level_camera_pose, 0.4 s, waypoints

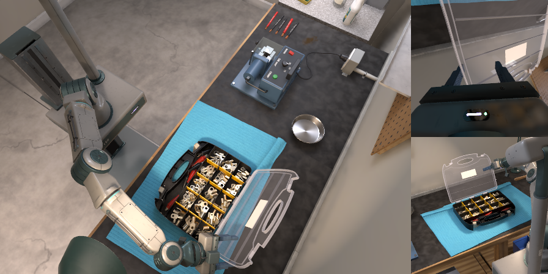R 94 930 8, 88 48 6, 12 -33 94, 72. Camera 1124, 1 91 41, 100 -1 0
R523733252588548506512467594072

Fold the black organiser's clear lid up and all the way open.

R527746250589545502523451584072
